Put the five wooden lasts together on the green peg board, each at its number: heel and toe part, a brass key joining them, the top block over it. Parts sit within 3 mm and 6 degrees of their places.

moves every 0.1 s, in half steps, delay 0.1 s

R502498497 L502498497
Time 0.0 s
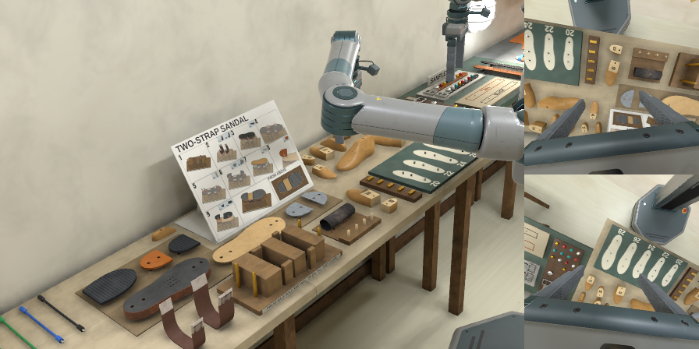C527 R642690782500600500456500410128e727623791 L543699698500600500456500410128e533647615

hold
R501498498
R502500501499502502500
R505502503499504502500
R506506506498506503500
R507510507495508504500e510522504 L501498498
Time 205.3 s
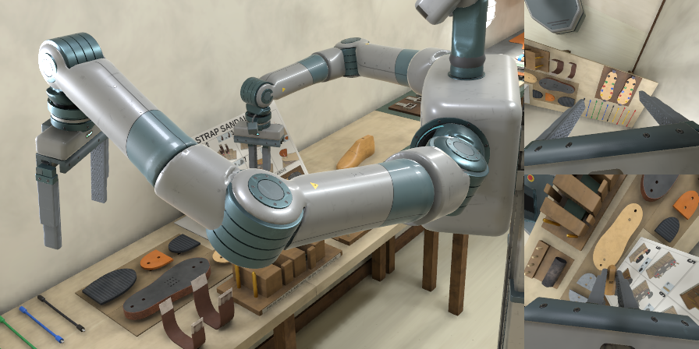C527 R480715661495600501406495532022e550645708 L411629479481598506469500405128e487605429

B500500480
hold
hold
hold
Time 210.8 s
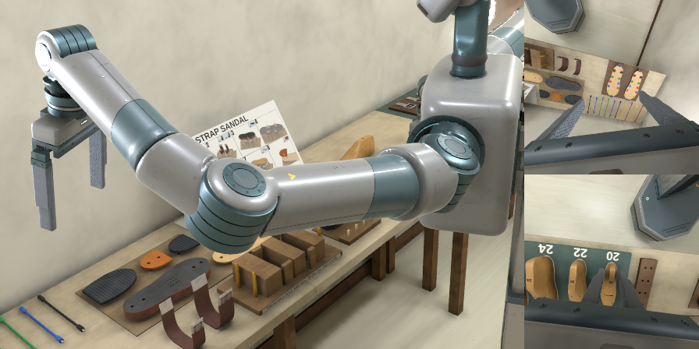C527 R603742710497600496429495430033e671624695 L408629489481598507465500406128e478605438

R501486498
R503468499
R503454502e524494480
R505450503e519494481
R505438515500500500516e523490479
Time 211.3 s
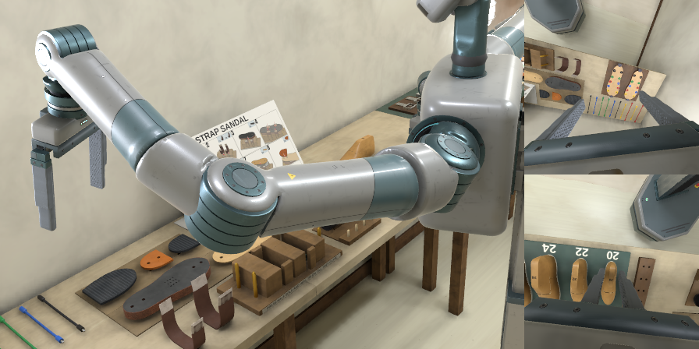C527 R603738710497600496429495429033e673622694 L408629489481598507465500406128e478605438

R511414532501500498500e528482473
R520390559503500499540
R527380585504500498540
R532392597503500495521
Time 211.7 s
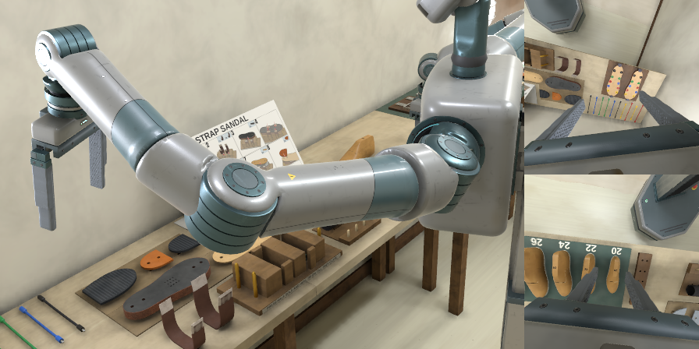C527 R604724715497600497429496429079e678620689 L408629489481598507465500406128e478605438

R531420599503500495500e495494504
R526452584e492504509
R519478561504500498500
R514492534
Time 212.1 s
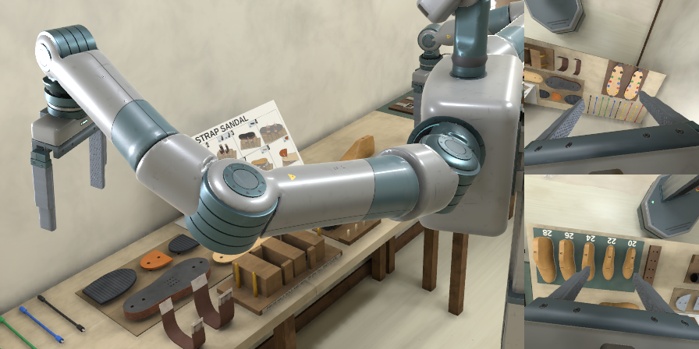C527 R609708732499600499429498429100e679618688 L408629489481598507465500406128e478605438

R508498517
R504498505
hold
hold
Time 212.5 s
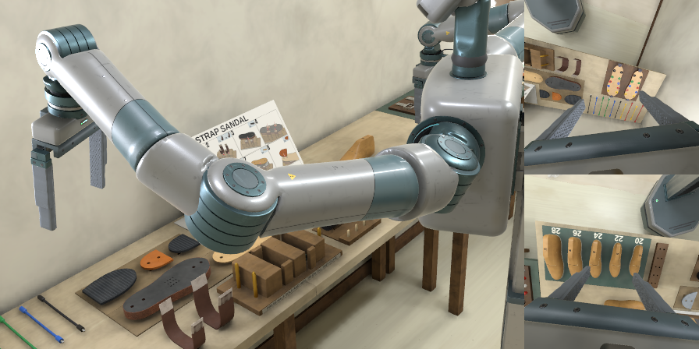C527 R611708736500600500429500429100e678618689 L408629489481598507465500406128e478605438

hold
hold
hold
hold
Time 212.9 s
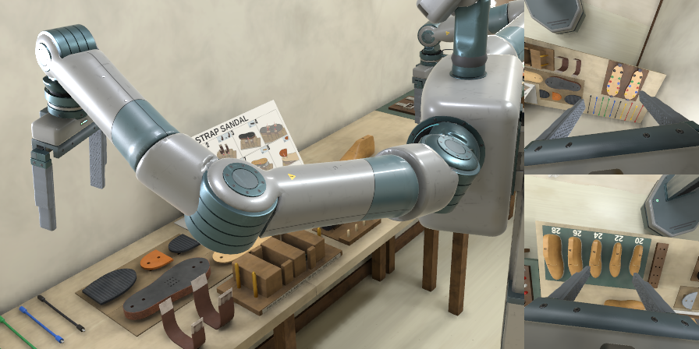C527 R611708736500600500429500429100e678618689 L408629489481598507465500406128e478605438

hold
hold
hold
hold
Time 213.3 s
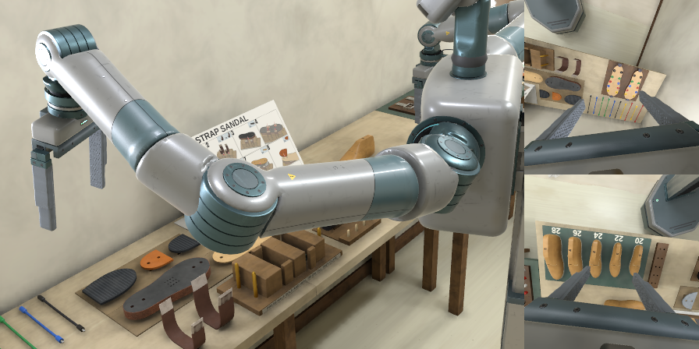C527 R611708736500600500429500429100e678618689 L408629489481598507465500406128e478605438

done
